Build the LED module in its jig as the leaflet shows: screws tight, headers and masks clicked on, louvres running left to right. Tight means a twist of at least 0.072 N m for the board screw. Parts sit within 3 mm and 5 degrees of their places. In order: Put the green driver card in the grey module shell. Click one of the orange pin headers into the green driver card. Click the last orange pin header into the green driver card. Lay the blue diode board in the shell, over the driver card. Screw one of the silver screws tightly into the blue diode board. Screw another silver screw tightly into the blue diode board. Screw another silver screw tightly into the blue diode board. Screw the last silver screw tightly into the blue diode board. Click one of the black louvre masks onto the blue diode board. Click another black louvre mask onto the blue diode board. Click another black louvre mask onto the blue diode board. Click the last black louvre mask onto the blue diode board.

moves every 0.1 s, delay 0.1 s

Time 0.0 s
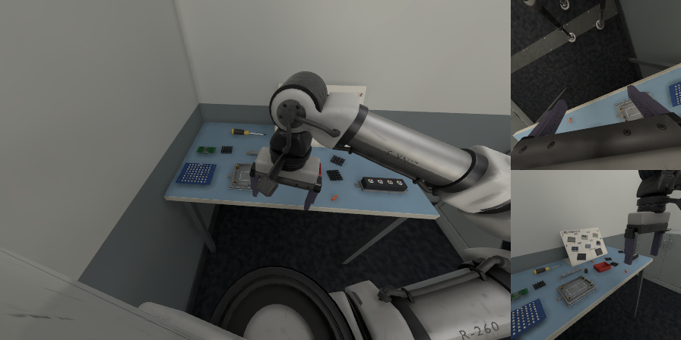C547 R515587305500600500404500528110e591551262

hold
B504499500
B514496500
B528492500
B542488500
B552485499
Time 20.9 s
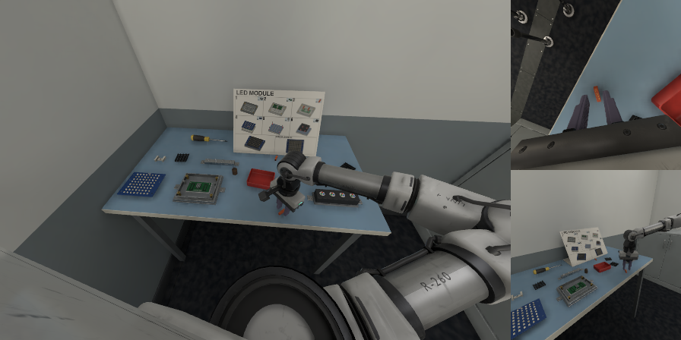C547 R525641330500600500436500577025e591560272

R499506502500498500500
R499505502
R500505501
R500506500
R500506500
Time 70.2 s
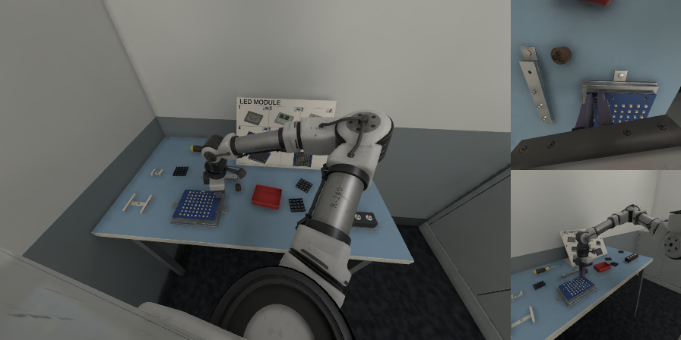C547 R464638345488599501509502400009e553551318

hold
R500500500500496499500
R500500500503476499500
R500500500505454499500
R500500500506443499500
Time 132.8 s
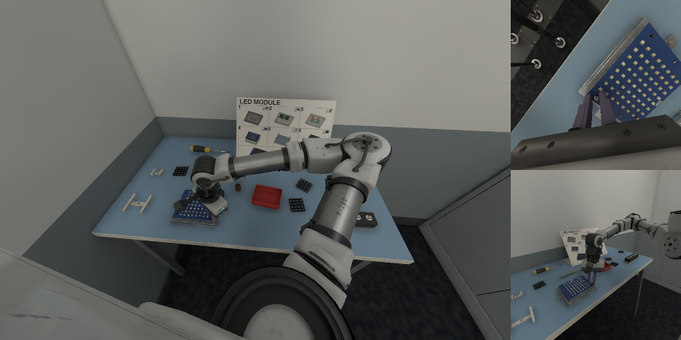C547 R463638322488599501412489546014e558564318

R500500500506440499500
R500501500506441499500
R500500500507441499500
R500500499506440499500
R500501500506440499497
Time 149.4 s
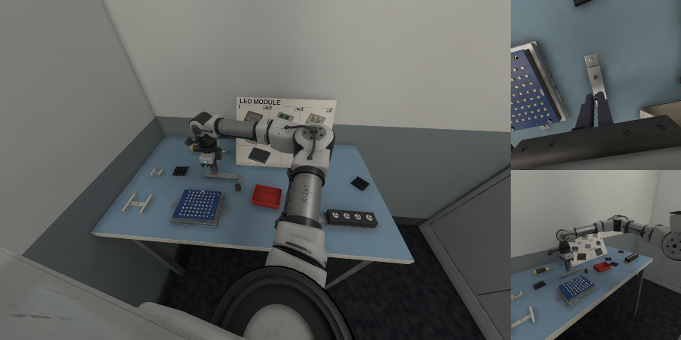C547 R455634371500600500507500600008e534564331

R463494464
R462498462
R466500466500500501500
R472501472
R479502480
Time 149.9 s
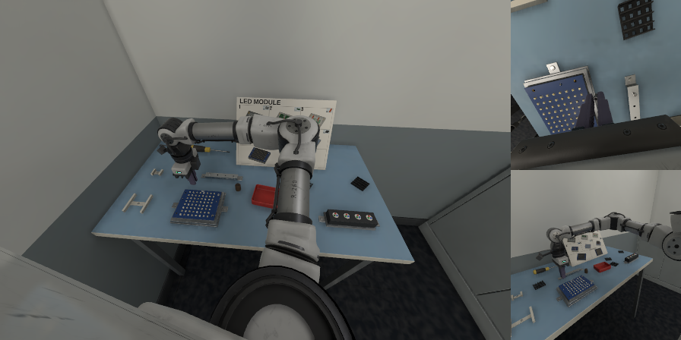C547 R437632353500600500507500600008e523562333

R485504486
R493506493
R498507497
R500505500
hold
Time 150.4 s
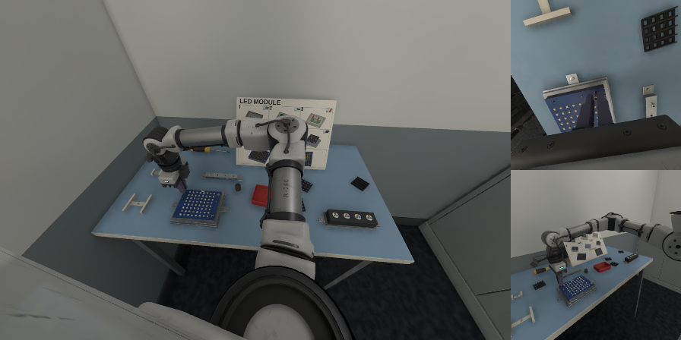C547 R431634347500600500507500600008e520563334

hold
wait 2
R500501501
R500502501
R500503500
R500504500
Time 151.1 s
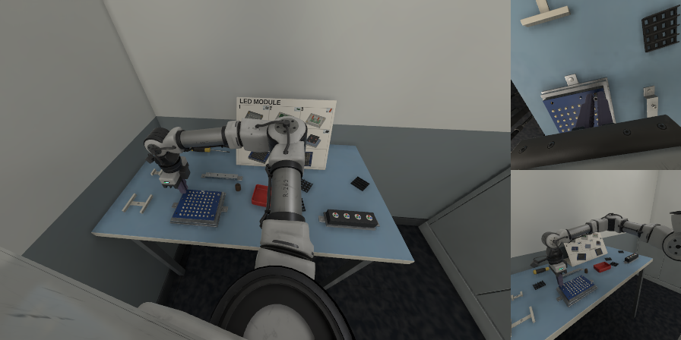C547 R431635348500600500507500600008e520563334

R500505500
R500505500
R500504500
R500503500
R500503500
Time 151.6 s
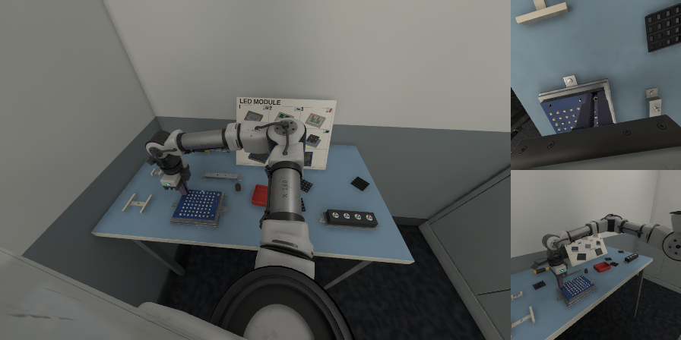C547 R431638347500600500507500600008e520564334

hold
R500500500
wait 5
R499500500501508494500
R499500500501518490500
R499500500502533491500
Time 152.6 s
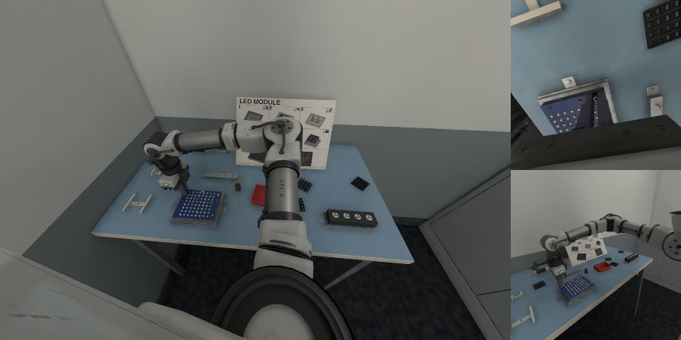C547 R431638348507600500520498598008e515563334

R499500500503545495500
R499500500505551498500
R499500500506552500500
R499500500507552500500
R499500500507552500500
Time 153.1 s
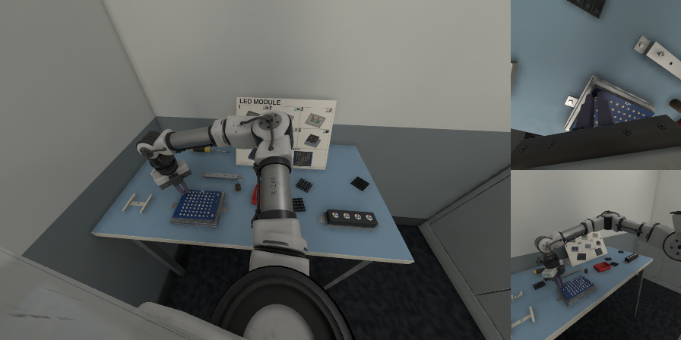C547 R431638348512599499589490544008e511559334

R499500500506552500500
R499500500506552500500
R499500500506552499500
R499500500506552499500
R498500500507552500500
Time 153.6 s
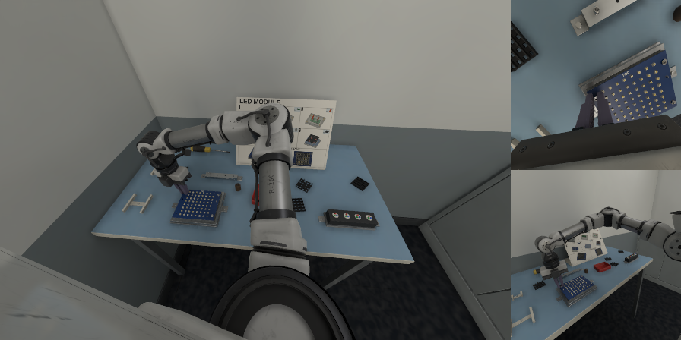C547 R431638348512599498586489450008e509554333

R498500500507552500500
R498500500506551500500
R498500500506548500507
R498500500504531501500
hold
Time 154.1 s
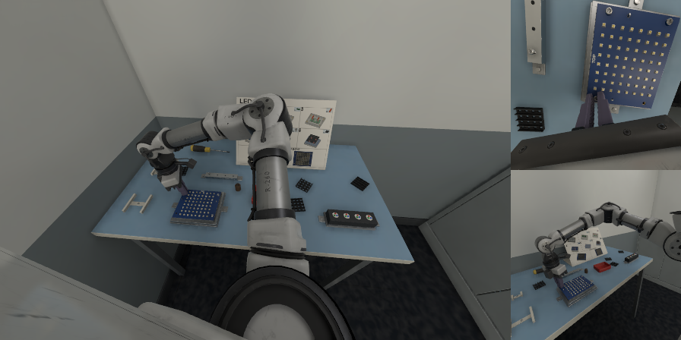C547 R431638348512599499520497402008e508549331

hold
hold
R500500500
R500500500499496500500
R500500500497476500500
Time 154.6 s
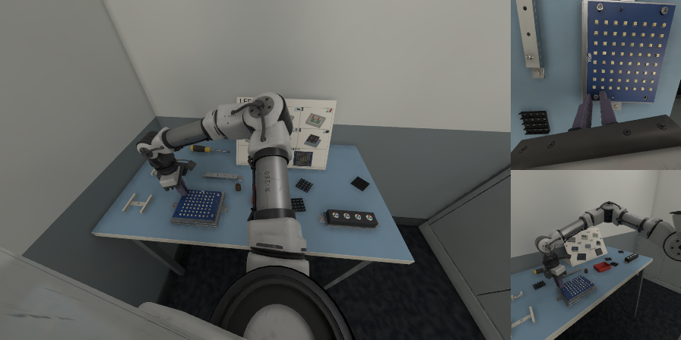C547 R431638348511599499521496402015e508549331

R500500500495454500500
R501500500494443500500
R501500500493441500500
R501501500493441500500
R500501500493441501500
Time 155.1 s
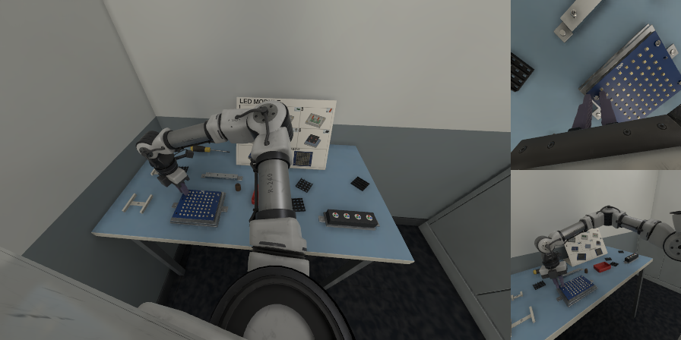C547 R431638348512599499593489464015e510555333

R500500500493441501500
R500500500493441500500
R500500500494441500500
R499500500493441501500
R500500500493441500500
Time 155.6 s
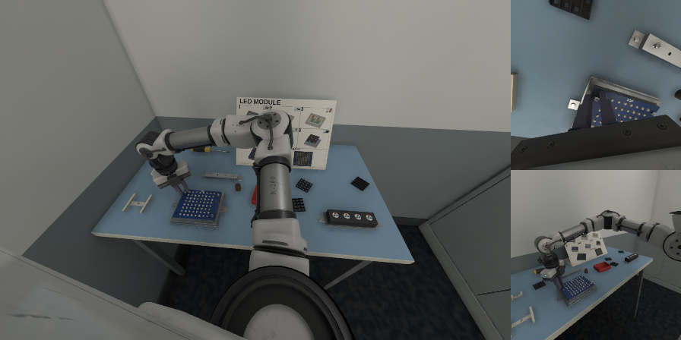C547 R431638348512599499573492568015e511560334

R501500501493441500500
R500500500493441500500
R500501500493441501500
R500500500493441501500
R500500500493441500500
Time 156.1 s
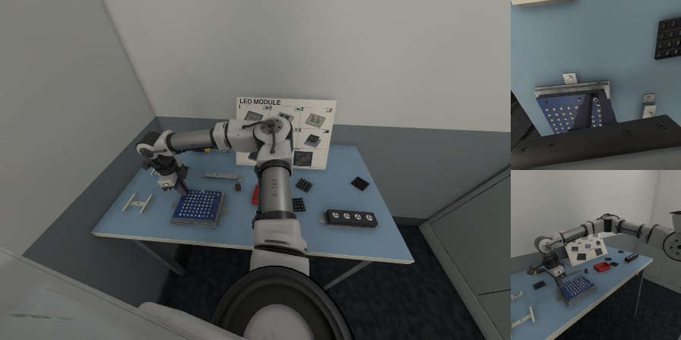C547 R431638348511599500473504596015e512564335

R500500499493441500500
R500500500493441501500
R500500500493441501500
R500501500493441500500
R500501500493441500500
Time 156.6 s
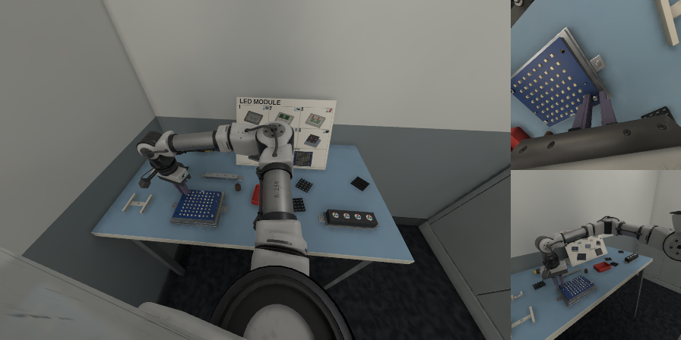C547 R431638348511599500402511519015e513568335

R500500500493441500500
R500500500493441501500
R500500500493440501497
R500500500493440500500
R500500500494445500500
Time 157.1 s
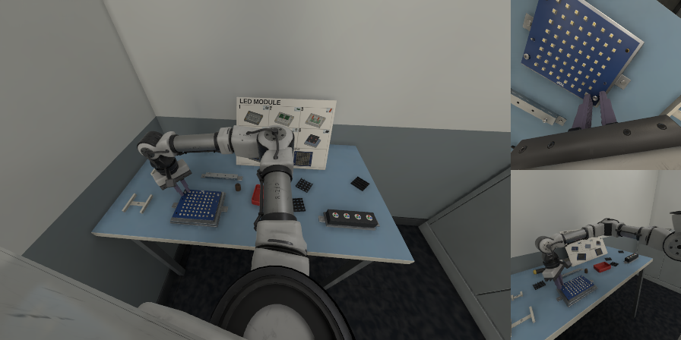C547 R431638348511599499440506420012e514570336

R500500500496466500497
R500500500498487500500
R500500500500498500497
hold
hold
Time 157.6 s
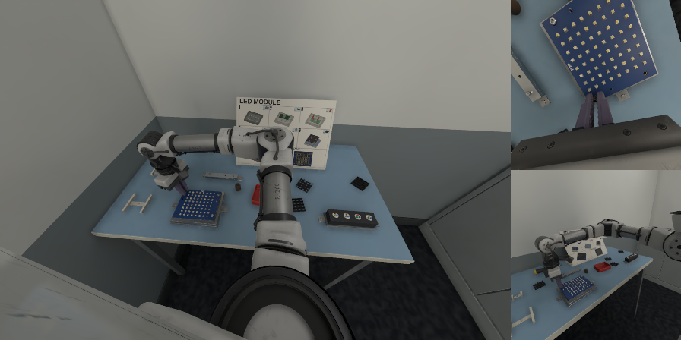C547 R431638348511599499467503406008e514571336

hold
R500500500503524500500
R500500499506549500500
R500500499507559499500
R500500499506559499500
R500500499507559500500
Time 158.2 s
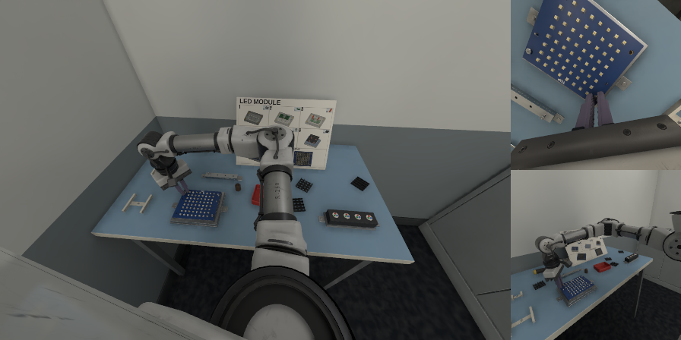C547 R431638348511599500415509448008e513569335

R500500499507559500500
R499500499507559500500
R499500499506559499500
R499500499506559500500
R499500499507559500500
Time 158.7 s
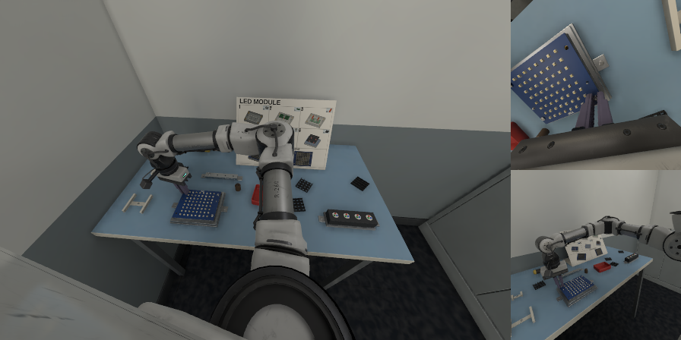C547 R431638348512599499416510553008e513566335

R498500499507559500500
R498500499507559500500
R498500500507559500500
R498500500507559500500
R498500500507559500500
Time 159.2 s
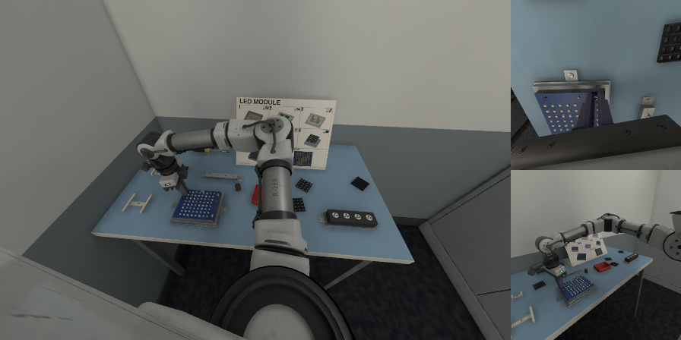C547 R431638348512599499509500600008e512562335

R498500500508559500500
R498500500508559500500
R498500501508559500500e498494499
R498499501507559500500
R498499501507559500500
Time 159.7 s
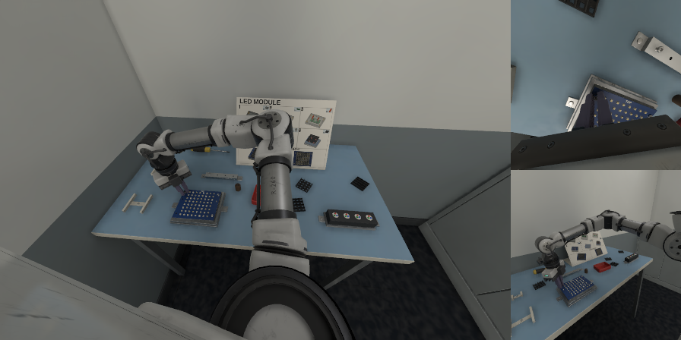C547 R431639347512599499592489537008e511558334

R498499501508559500500
R499499501508559500500
R499499501507559500500
R499499500507559500500
R499499500507559500500
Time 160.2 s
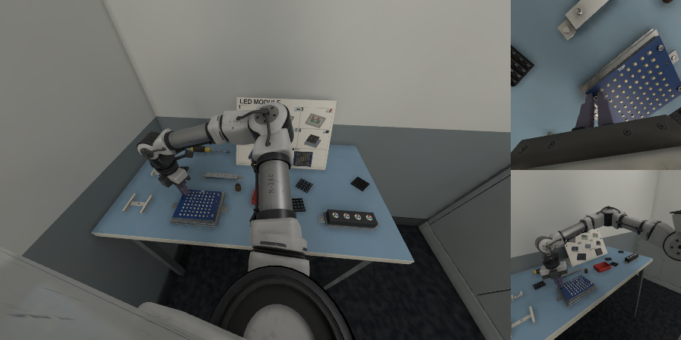C547 R431639347511599499574491433008e509553332

R499499500507555500507
R499499500504535500500
hold
hold
R501501500500496500500
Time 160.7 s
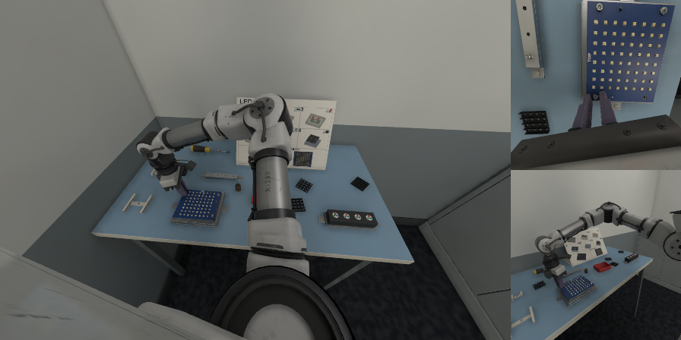C547 R431638347511599499519497402015e508549331

R501501500497476500500
R500500500495453500500
R500500501494442500500
R500500500493441500500
R500500500493441500500
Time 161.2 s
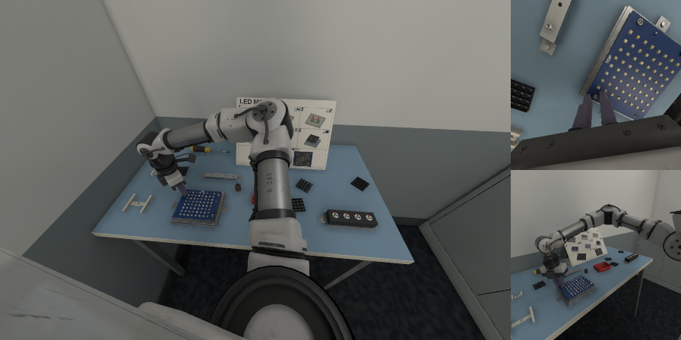C547 R431638348511599499577491437015e509554333

R500501500493440500500
R500500500493440500500
R500500500493440500500
R500500500493440501500
R500500499493441501500
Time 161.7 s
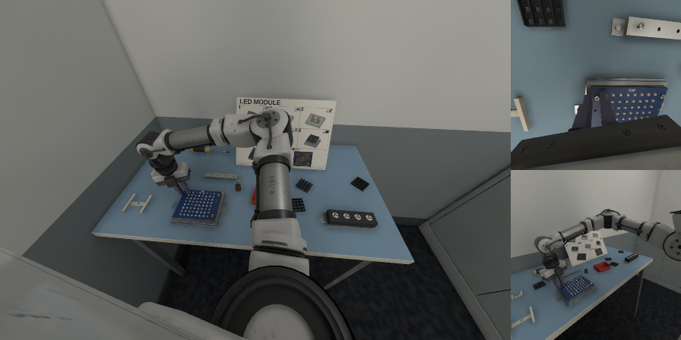C547 R431638348512599499590490542015e511560334

R501500500493441500500
R500500500493440500500
R500501500493440501500
R500501500493441501500
R500500500493441500500
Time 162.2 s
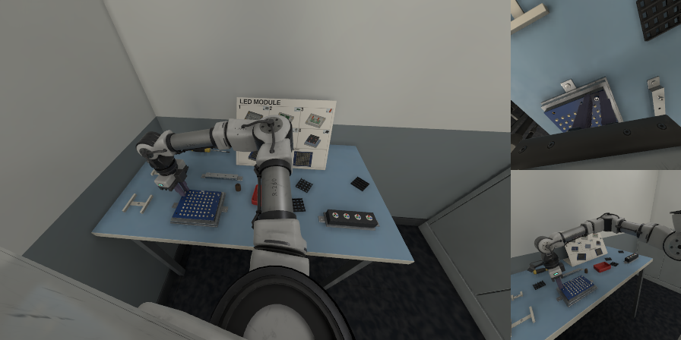C547 R431638348511599499503500600015e512564335

R500500500493440500500
R500500500493440501500
R500500500493440501500
R500500500493441500500
R500500500493441500500
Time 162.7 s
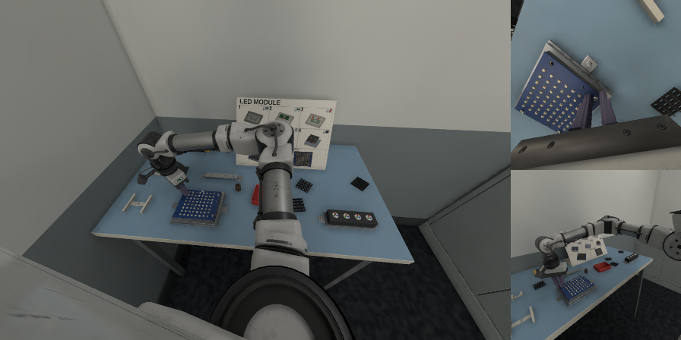C547 R431638348511599499412510546015e513567335

R500500500493440500500
R500500500493440501500
R500500500493441501500
R500500500493441500497
R500500500493440500500
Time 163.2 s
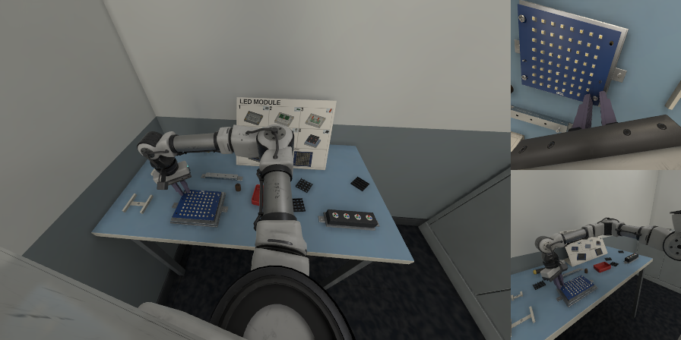C547 R431638348511599499420508441015e513570336

R500500500494444500500
R500500500496465500500
R500500500498487500500
R500501500500498500497
hold
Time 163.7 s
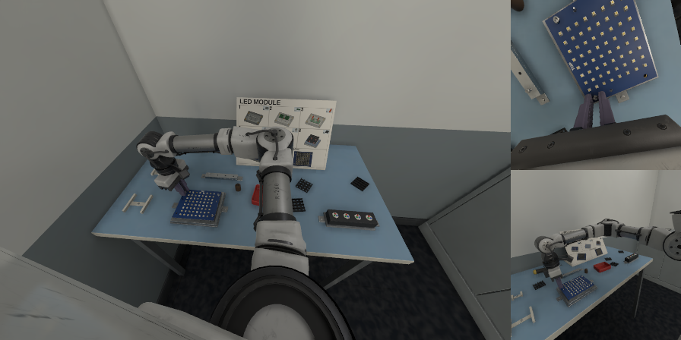C547 R431638348511599499472502404009e513571336

R500501499500500500497
hold
hold
R500501500503525500500
R500501500506550500500
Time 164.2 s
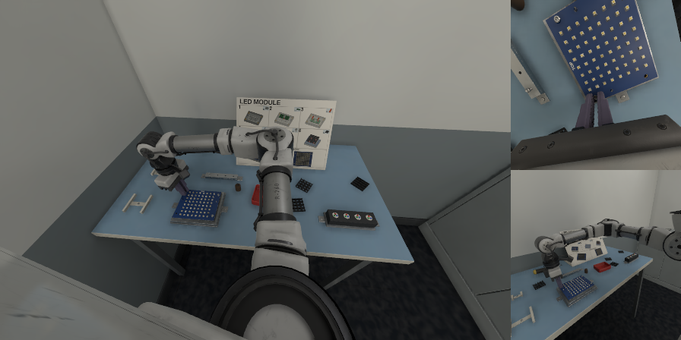C547 R431638348511599499459504409008e513571336

R500500500507559500500
R500500499507559500500
R500500499507560500500
R500500499507560500500
R499500499506560500500
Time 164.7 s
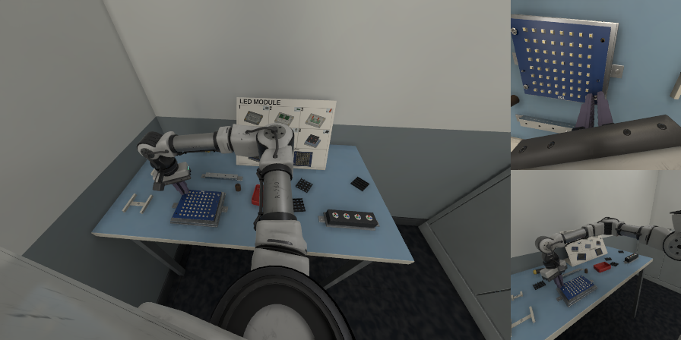C547 R431638348511599500401511496008e513568335

R499500499506559500500
R499500499507559500500
R499500499507560499500
R499500499507560500500
R498500499507559500500e499496499
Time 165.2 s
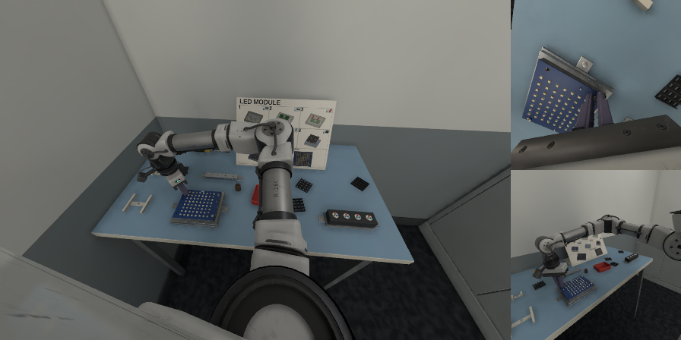C547 R431638348512599500453506588008e513565335

R498500500507559500500
R498500500507560500500
R498500500507560500500
R498500500508560500500
R498500500508559500500
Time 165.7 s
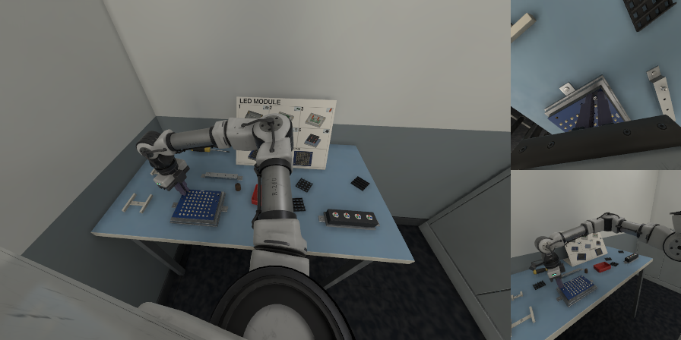C547 R431638347512599499558494581008e511561334

R498500501508559500500
R499499501507560500500
R499499501507560500500
R499499501508560500500
R499499500508559500500
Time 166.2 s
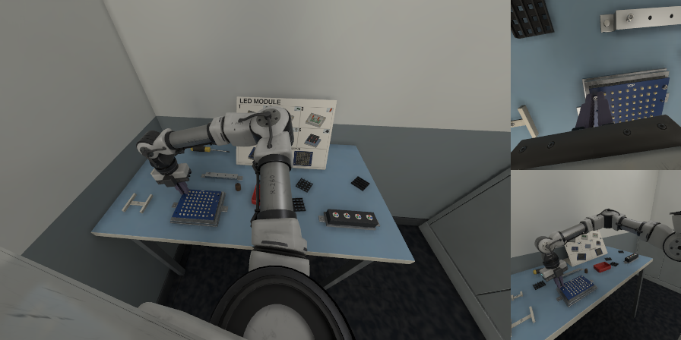C547 R431638347512599499598488483008e510556333

R499499500507559500500
R499499500507560499500
R499499500507560499500
R499499500507555500507
R499499500504535500500
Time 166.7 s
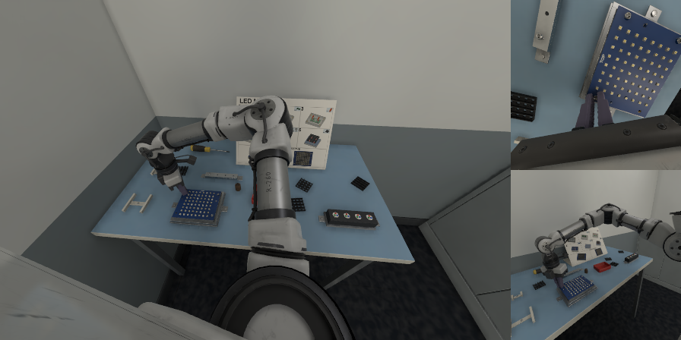C547 R431638347511599499530496405008e508549331

R499499500502513500500
hold
R500500500
hold
R500501500499496500500
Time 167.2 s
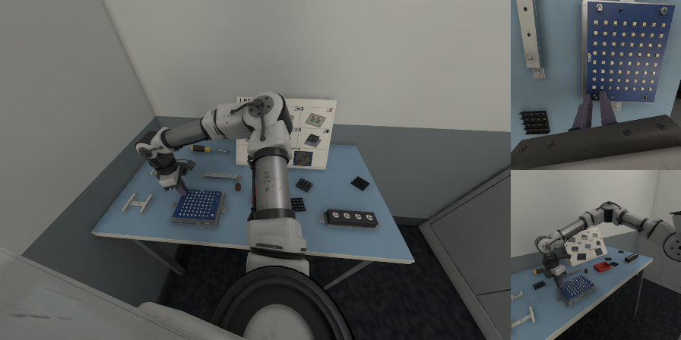C547 R431638348511599499519497402015e507548331

R500500500497475500500
R500500500494453500500
R501500500493443500500
R501500500493441501500
R501501500493440500500
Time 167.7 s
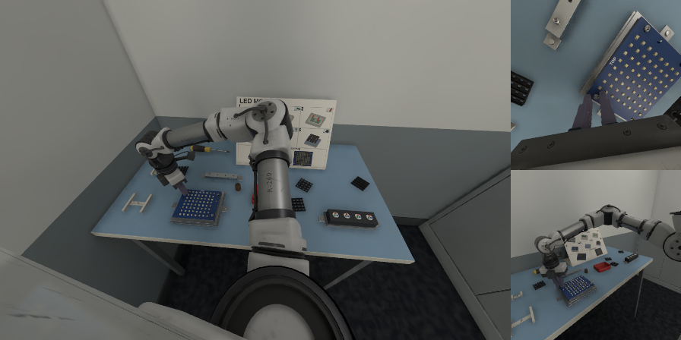C547 R431638347511599499583490446015e510553333

R500501500493440500500
R499500500493441500500
R500500500493441501500
R500500500493440501500
R500500500493440501500
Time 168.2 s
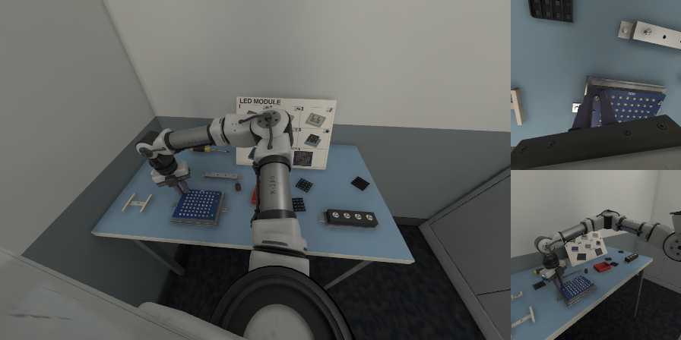C547 R431638348512599499585491552015e511559334

R501500500493441500500
R500500501494441500500
R500500500493440501500
R500500500493440501500
R500500500493440500500
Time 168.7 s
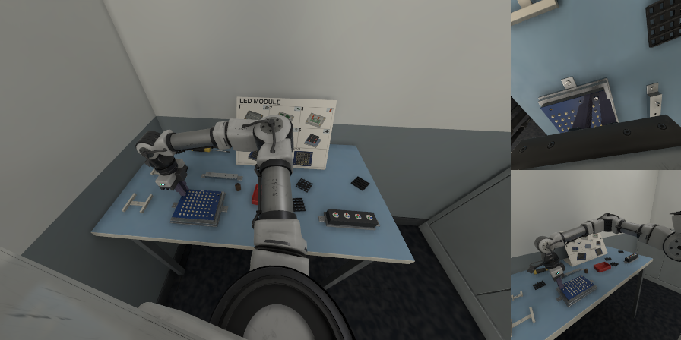C547 R431638348511599500491501600015e512564335

R500501500493441500500
R500501500493441500500
R500500500493440501500
R500500500493440501500
R500500500493441500500
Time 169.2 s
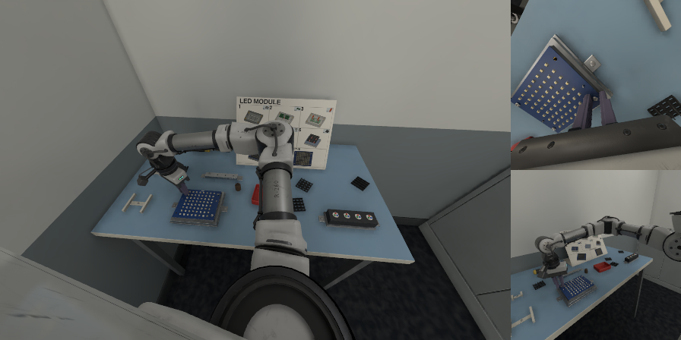C547 R431638348511599500407510536015e513567335

R500500500493441500500
R500500500493440500500
R500500500493440500500
R500500500493440501497
R500500500493440501500
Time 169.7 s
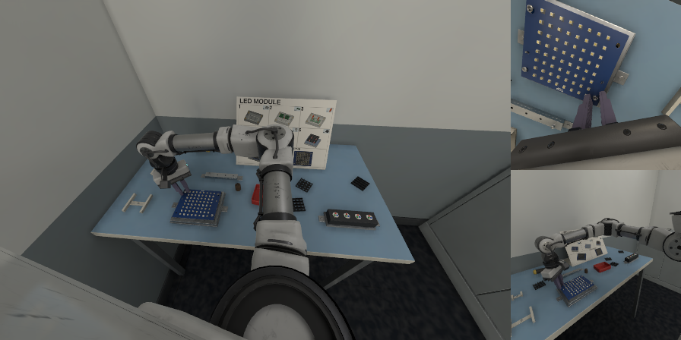C547 R431638348511599499427507432015e514570336

R500500500494445500500
R500500499496465500497
hold
R500500500500498500497
hold
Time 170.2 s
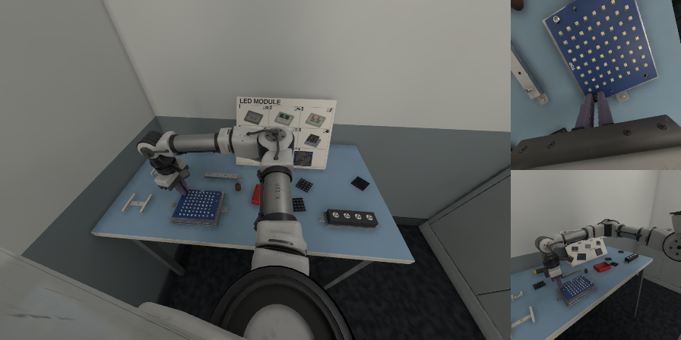C547 R431638348511599499472502404008e514571336

hold
hold
R500500499503525500500
R500500499505550499500
R500500499506559499500
R500500499507559500500
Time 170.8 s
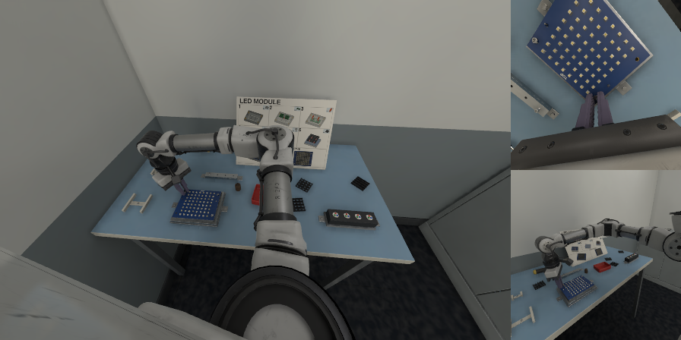C547 R431638348511599499424508435008e513570335

R500500499508560500500
R500500499507560499500
R499500499506560499500
R499500499507560500500e499498500
R499500499507560500500
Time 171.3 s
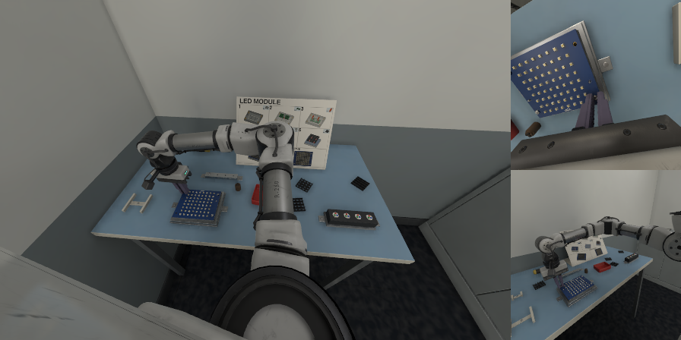C547 R431638348511599500409510540008e513567335

R499500499507559500500
R499500499507559500500
R499500499507560500500
R498500500506560500500
R498500500507560500500
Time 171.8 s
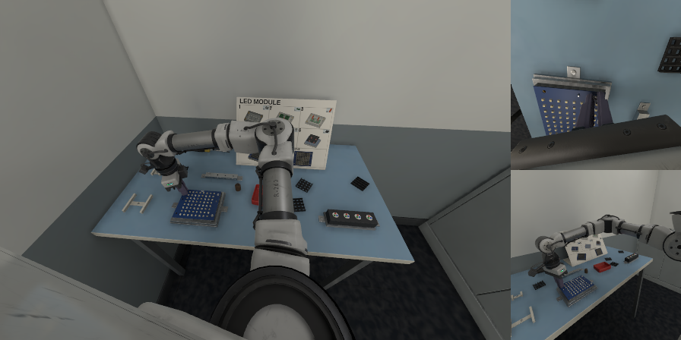C547 R431638348512599499495501600007e512564335

R498500500507560500500
R498500500507559500500
R498500500508559500500
R499500500508560500500
R499500500507560500500
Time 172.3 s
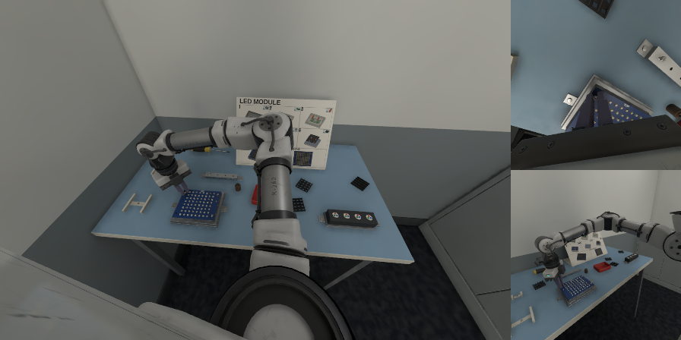C547 R431638347512599499587490548007e511560334

R499500501507560500500
R499500501507560500500
R499500501508560500500
R499500500508560499500
R499500500507560499500
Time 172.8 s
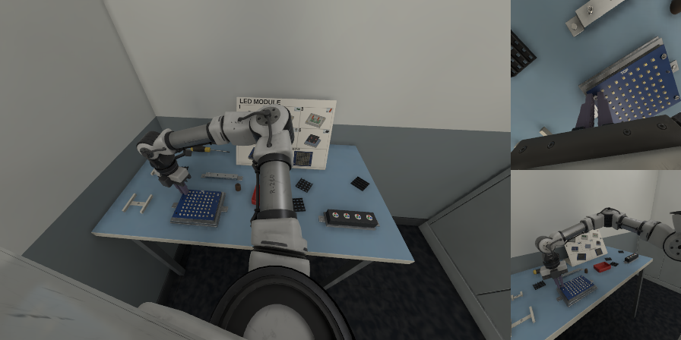C547 R431638347512599499581490442007e510554333

R499500500507559500500
R499500500506555500507
R499500500504535500500
hold
hold
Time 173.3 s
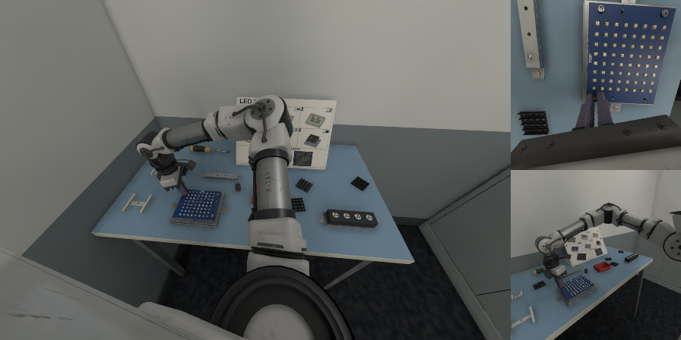C547 R431638347512599499519497402008e508550332

R499500500500500500500
hold
R501500500500496500500
R501500500497475500500
R500500500494453500500
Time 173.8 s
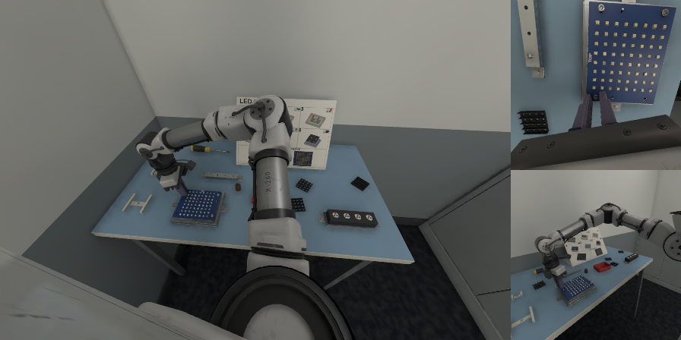C547 R431638347512599499533495406014e508551332

R500500500493443501500
R501500501493441501500
R500500500493440500500
R500500500494440500500
R499500500494440501500
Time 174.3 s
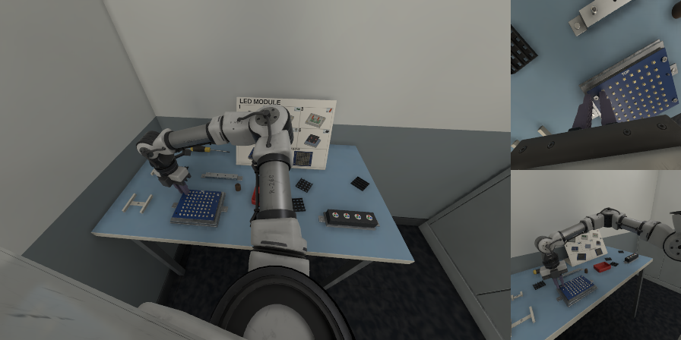C547 R431638347512599499598488487014e510557333

R500501500493440500500
R500501500493441500500
R500500500493441500500
R501500500493440500500
R500500500493440501500
